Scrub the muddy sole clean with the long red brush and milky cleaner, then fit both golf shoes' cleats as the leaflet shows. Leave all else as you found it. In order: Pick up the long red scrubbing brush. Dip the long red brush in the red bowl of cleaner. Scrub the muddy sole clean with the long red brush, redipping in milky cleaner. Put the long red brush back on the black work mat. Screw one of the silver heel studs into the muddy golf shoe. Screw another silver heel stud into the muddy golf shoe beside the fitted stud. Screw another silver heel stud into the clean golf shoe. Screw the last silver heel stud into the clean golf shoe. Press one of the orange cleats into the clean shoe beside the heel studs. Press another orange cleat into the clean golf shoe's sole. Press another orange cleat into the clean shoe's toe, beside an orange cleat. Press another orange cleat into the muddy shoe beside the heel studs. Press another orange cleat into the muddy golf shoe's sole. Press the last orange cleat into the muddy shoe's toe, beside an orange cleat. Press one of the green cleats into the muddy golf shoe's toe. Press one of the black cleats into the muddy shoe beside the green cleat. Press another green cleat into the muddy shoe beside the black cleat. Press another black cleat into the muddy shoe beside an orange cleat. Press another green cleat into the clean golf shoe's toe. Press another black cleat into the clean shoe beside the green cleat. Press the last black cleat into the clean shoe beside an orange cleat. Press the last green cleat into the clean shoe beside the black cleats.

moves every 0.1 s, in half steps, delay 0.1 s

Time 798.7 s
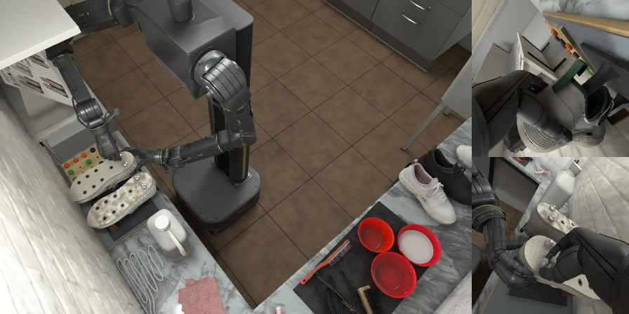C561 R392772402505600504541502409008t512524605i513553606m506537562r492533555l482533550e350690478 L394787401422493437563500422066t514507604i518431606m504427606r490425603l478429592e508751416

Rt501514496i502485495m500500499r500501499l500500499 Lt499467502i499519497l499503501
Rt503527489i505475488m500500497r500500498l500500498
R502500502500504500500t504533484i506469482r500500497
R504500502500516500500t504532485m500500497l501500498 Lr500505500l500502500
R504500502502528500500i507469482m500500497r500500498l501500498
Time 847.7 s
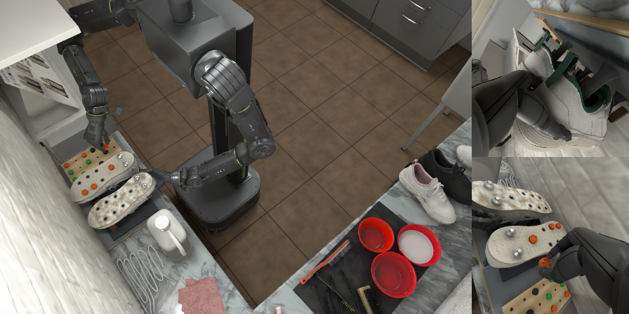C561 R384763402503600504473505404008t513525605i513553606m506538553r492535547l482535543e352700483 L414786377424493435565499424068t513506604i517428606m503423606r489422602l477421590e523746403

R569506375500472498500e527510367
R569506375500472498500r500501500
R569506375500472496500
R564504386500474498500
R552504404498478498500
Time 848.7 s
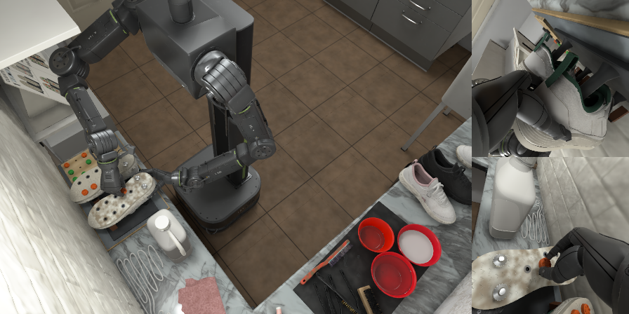C561 R404765364505600507502507400008t513525605i513553606m506538553r492536547l482535542e365702448 L415786376424493435565499424068t513506604i517428606m503423606r489422602l477421590e523746403

hold
hold
R500498502
R498498504 Lt494468501i500519498r501506500
hold
hold
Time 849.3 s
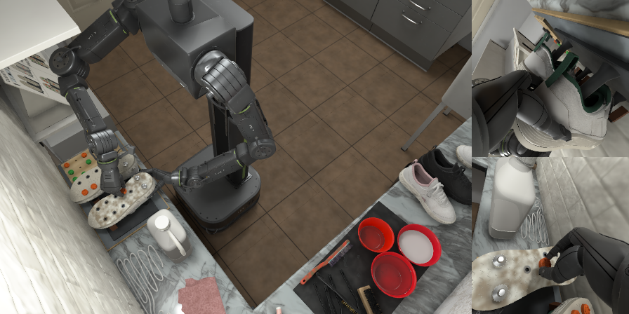C561 R404765364505600507502506400008t513525605i513553606m506538553r492536547l482535542e365702448 L415786376424493435565499424068t513506604i518428606m504423606r490422602l477421590e523746403

hold
hold
R514514511500494500500e500502502
R525526519498490498500e502510504
R527536521
R517534513
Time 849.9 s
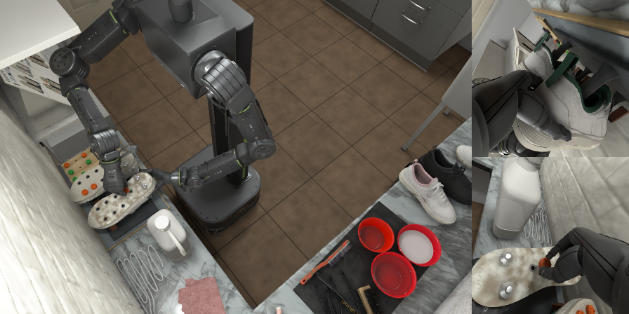C561 R407769366505600506506506400008t513525605i513553606m506538553r492536547l482535542e365703449 L415786376424493435565499424068t513506604i518428606m504423606r490422602l477421590e523746403

R508528508
R504518504
R502508502
hold
Lt494469502l499500500
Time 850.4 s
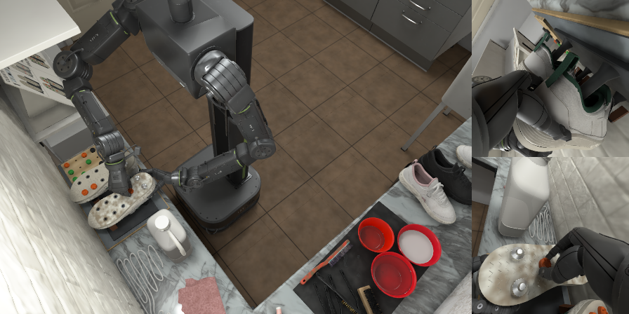C561 R408772367505600506506506400008t513524605i513553606m506538553r492536547l482535542e366706449 L415786376424493435565499424068t513507604i518429606m504423606r490422602l477421590e523746403

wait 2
Rt500507499i501493498
R500498502t500501500i500499500
Rt500499500i500501500
Rt500499500i500502500
Rt500498500i500502500 Lt495469502r500506500l501500500
R500496502t500498500i499503500
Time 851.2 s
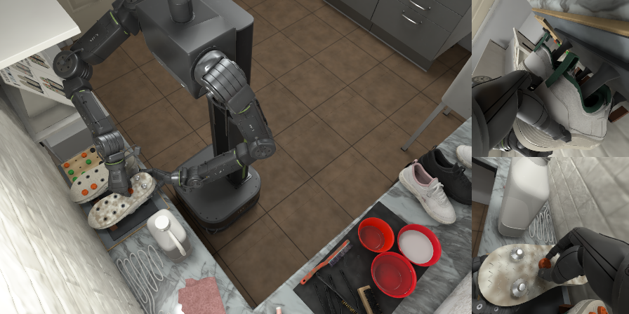C561 R408772367505600506506506400012t513522605i513555606m506538553r492536547l482535542e366706449 L415786376424493435565499424069t512507604i518428606m504423606r490422602l477420590e523746403

R500482502t500493499i500508499m500499503r500500502l500499503
R500470504t500495499i500506499m500498504r500499503
R497470522t500498499m500499506r500498504l500498505 Lt497470502l500499500
R495480538t500501500i500501500m500500505r500499504l500499503
R495496538m500501505r500500503
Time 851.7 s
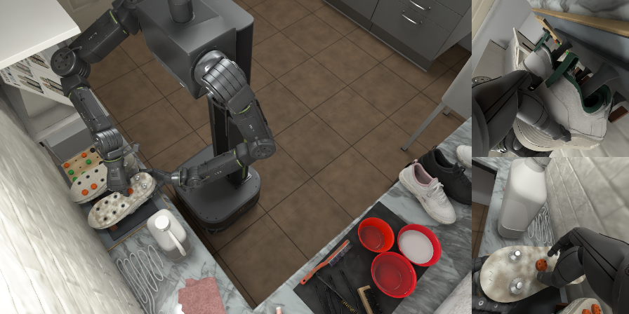C561 R407768369505600506506505400019t513517604i512561605m506536559r492534551l482533547e363704451 L415786376424494435565499424068t512506604i518428606m504423606r489421602l477419589e523746403

R499508524r500500503l501500501
R502518512i500499500l501500501
R502522504l501500501
R502522502r500500502l500500501
R500526504l500500502
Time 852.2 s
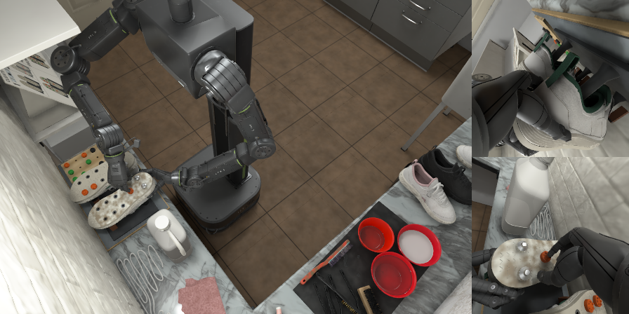C561 R407770372505600505506505400017t513518604i512560605m506537562r492534554l482533548e363705454 L415786376424494435565499424068t512506604i518428606m504423606r489421602l477419589e523746403

R500524506 Lt498470502
Ri500502501
hold
R500522506506500502500i500503501
hold
Ri500504502
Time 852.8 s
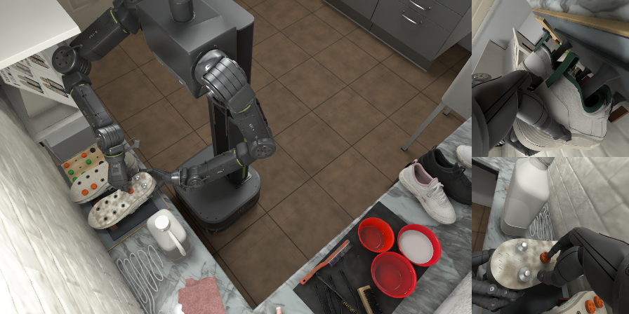C561 R407770372505600504506503400017t513518604i513559604m506537562r492534556l482533550e363706454 L415786377425494435566499424068t513506604i518428606m504423606r489421602l477419589e523746403

R498510508
R496488508e492482498
R481474517504508502500i500505502e482476511
R455468534504522502500
R434470553502534502500i500499499
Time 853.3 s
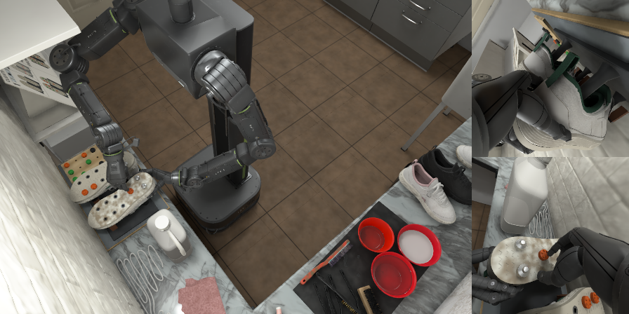C561 R404767374505600505502505400019t513518604i513564607m506537562r492534556l482533550e361703456 L414786376425494435566499424068t513506604i518428606m504423606r489421602l477419589e524746403

R418480567500542502500i500497499
R413488571498544504500
R409492571500546504500e475494583 Lt499470502l499501500
R411492571500546504500e479490581
R411492571500546504500e483488577
